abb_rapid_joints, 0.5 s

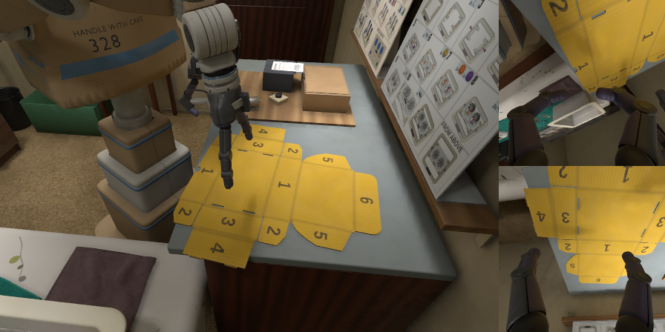R joints 115 -13 -135 41 -60 46 39, 551 -83 160, 16 7 -98, -41 91 0, 126, tips 0 -74 146, 0 74 147. L joints 106 13 -97 123 -63 -17 24, 356 9 125, 31 -40 -86, 95 14 28, 39, tips 0 28 130, 0 -27 130. Torso joints 449. Base. Camera 844 -422 535, -46 58 -67, 78 62 1
T_ROB_R: MoveAbsJ [114.7,-13.0,-134.7,41.3,-59.7,45.8,39.0], vmax, fine, tool0;
T_ROB_R: g_MoveTo 126.1;
T_ROB_R: Set_thumb [0.0,-74.4,146.1];
T_ROB_R: Set_index [0.0,73.7,146.7];
T_ROB_L: MoveAbsJ [106.2,12.9,-97.4,123.3,-62.9,-17.0,23.8], vmax, fine, tool0;
T_ROB_L: g_MoveTo 39.4;
T_ROB_L: Set_thumb [0.0,28.5,130.1];
T_ROB_L: Set_index [0.0,-27.5,130.5];
Set_torso [448.9];
Set_base [0.0,0.0,0.0];

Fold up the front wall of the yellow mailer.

T_ROB_R: MoveAbsJ [104.3,-9.9,-130.7,45.2,-55.8,32.0,40.8], vmax, fine, tool0;
T_ROB_R: Set_index [0.0,73.6,146.8];
T_ROB_L: MoveAbsJ [101.8,3.2,-104.3,130.2,-67.6,-34.6,37.0], vmax, fine, tool0;
T_ROB_L: g_MoveTo 39.6;
T_ROB_L: Set_thumb [0.0,28.7,129.9];
T_ROB_L: Set_index [0.0,-27.9,130.3];
